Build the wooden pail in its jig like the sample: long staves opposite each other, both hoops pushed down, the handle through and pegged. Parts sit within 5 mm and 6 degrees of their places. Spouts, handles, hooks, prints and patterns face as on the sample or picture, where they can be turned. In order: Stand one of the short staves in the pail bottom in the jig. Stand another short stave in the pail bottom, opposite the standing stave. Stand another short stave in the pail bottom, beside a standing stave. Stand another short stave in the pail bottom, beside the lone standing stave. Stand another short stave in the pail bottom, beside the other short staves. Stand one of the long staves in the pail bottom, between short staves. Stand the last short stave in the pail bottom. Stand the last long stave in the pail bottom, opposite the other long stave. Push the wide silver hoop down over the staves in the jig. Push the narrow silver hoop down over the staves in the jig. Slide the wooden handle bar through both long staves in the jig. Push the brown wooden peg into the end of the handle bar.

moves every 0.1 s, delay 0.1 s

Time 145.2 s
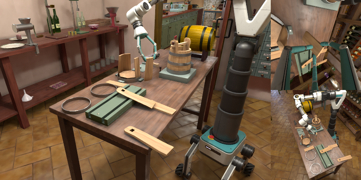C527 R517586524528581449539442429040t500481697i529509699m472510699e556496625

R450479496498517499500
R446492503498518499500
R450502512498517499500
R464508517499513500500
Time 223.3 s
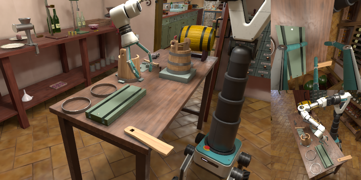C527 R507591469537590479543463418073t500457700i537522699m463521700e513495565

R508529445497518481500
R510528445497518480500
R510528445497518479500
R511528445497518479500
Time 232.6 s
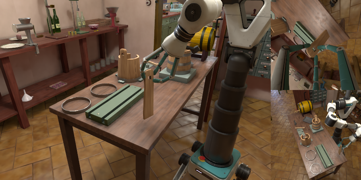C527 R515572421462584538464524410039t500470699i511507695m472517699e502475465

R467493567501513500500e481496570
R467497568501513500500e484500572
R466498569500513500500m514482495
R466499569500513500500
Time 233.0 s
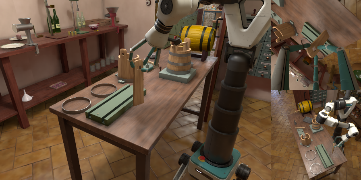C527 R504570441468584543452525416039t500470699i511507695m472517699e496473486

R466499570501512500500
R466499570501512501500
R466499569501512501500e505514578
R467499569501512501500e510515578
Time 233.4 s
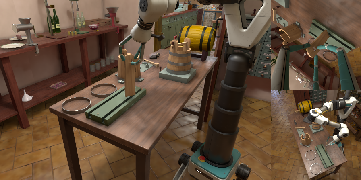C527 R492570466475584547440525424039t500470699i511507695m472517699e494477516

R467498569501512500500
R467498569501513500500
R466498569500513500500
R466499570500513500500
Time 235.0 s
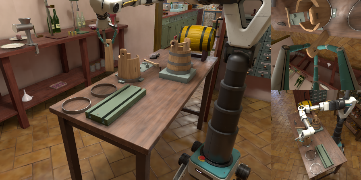C527 R456571550502584554411526463039t500470699i511507695m472517699e521502573

R526498569501512500500e538501530
R538498564501512500500e543492532
R549498556500513500500e546483532
R558497546500513500500
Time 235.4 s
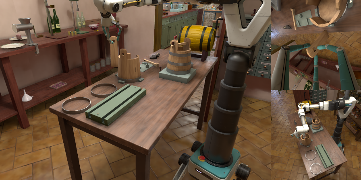C527 R464571571509584553407526476039t500470699i511507695m472517699e532504583

R564496535501513500500
R569497522501513500500e546459521
R569497509501513500500e539445515
R562497488500513499500e520439504
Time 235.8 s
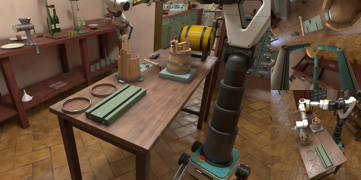C527 R485571582517584551404525490039t500470699i511507695m472517699e551494593

R551497469500513499500e502446495
R533500458500511499500e484464488
R517504458500509499500e476477486
R505506466e474488486
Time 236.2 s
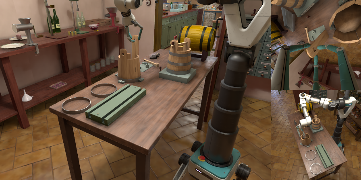C527 R498571573523584549403526501039t500470699i511507695m472517699e550479591

R498507476500504500500e477494488
R496506484e482498491
R496504490
R498502494499501500500
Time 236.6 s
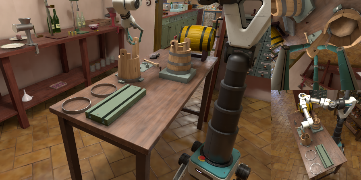C527 R498573566525584549403526505039t500470699i511507695m472517699e544478588

hold
hold
hold
hold
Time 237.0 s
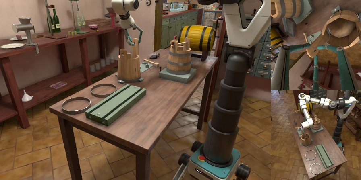C527 R497573566525584548404526505039t500470699i511507695m472517699e544478588

hold
R502501498
R502503497
R501506495500501499500
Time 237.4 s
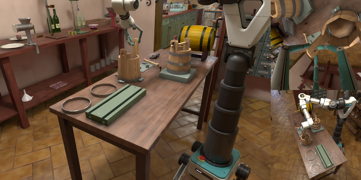C527 R497574566525584548404526505039t500470699i511507695m472517699e544478588

R500507493
R499505492
R497503491
R497501491
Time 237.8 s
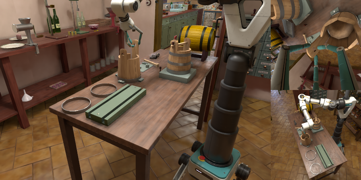C527 R497576564526584547404527506039t500470699i511507695m472517699e542479587

R496500490
R496499490
R495499489
R496499491
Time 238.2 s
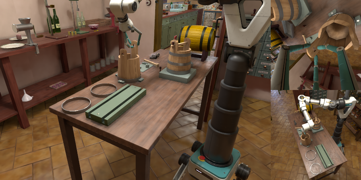C527 R496576561526584547404527506039t500470699i511507695m472517699e539480586

R497499493t500511498m515482494
R499499495
hold
hold
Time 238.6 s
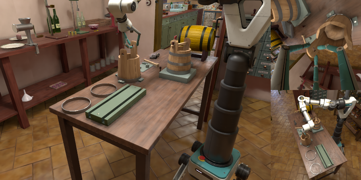C527 R494576559526584547404527506039t500469699i511507695m472517699e537481585

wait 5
R501499499
hold
hold
R502500500497500502500
R502501500493500504500
R503504501488500507500t500513497m513483495
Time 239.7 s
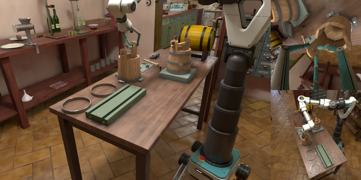C527 R494577559525585545403526506039t500469699i511507695m472517699e538481585

R504507502486500509500
R503509502487500508500
R502509502491500506500t500510498m511488497e519498509
Rt500503500m504496499
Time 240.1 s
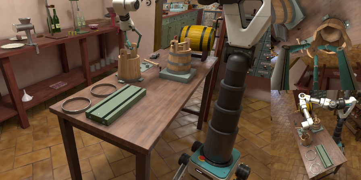C527 R494580559519592535402519503037t500470699i511507695m473516699e545478589

R501503500t500491501i505503501m492509502
R501501499499500501500t500485502i516509503m485513503
Rt500488501i519511503m489508501
R501499499t500495500i514508502m495503500
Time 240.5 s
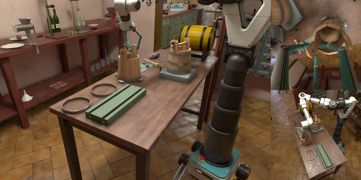C527 R494581559517593532402517502053t500464699i522513698m468518699e548478590

Rt500499500i507504501m499500500
Rm501499500
R501497500
R502492500
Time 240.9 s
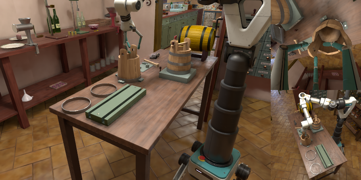C527 R494581559517593532401517502064t500461699i532519699m466519699e548478590

R502483501
R504470502499499500500
R506458503498498500500t500497500i503502500m498502500
R512446505495494500500t500492500i508505500m493505500e532492510
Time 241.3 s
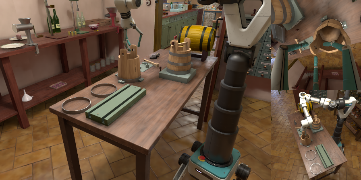C527 R494576559517593531401517502064t500461699i533519699m467519699e550477591

R516438505493490500500t500487500i512507500m488507500e541492512
R518436505491488500500t500484500i514508500m486508500e544494512
R518442502490487500500t500484500i515508500m485508500e540497510
R511459496491490500500t500484500i515509500m485508500
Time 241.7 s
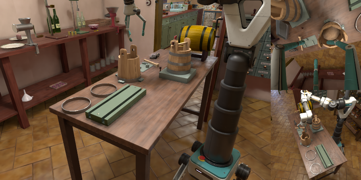C527 R498559560513596526402516491098t500444700i548528699m452528699e561474594

R503480488491493501500t500484500i515509500m485508500
R492506478493497501500t500484500i515508500m486508500
R483527470494501502500t500484500i514508500m486508500
R477543463495504502500t500485500i513507500m487508500
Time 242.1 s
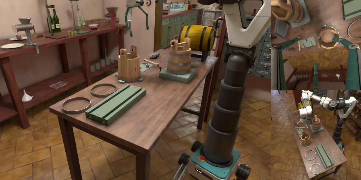C527 R498554555510598517403513482150t500419700i570540700m430540700e566475596

R473552460495506503500i508505500e458516491
R472556458495507503500e455519489
R472557458496507504500
R472556458496506504500
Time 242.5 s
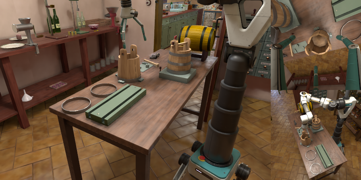C527 R489571543509599512401510488169t500409700i579545699m422545700e552480592

R471556458496505504500
R470554458495502503500
R469552457495499503500
R466550456495494503500
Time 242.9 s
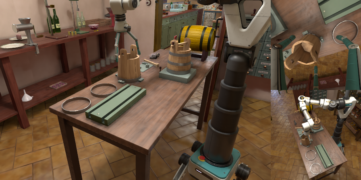C527 R480588530507600507401507492169t500409700i579545699m422545700e538486586

R464547455496490503500
R461544454496485503500
R460542454496480503500
R458540453496477503500
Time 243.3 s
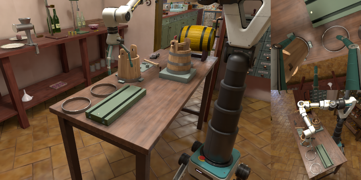C527 R468603516504600504402505478169t500409700i579545699m422545700e523493575

R458537454496475503500
R463531459497478503500
R471524467498482503500
R482515479498488502500
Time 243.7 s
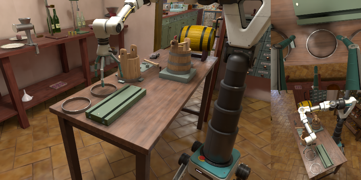C527 R455614503502600501410502456169t500409700i579545699m422545700e512502564

hold
hold
R501499499500499501500
hold
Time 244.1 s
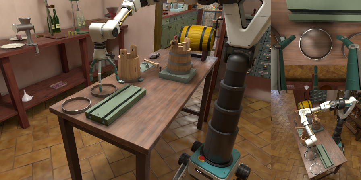C527 R453616500501600500413500451169t500409700i579545699m422545700e510504561

hold
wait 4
R501498501
hold
hold
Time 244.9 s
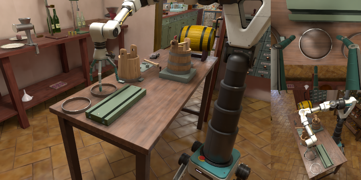C527 R453616500500600500413500450169t500409700i579545699m422545700e510504561

hold
hold
R502503500
R502508500
R502515500
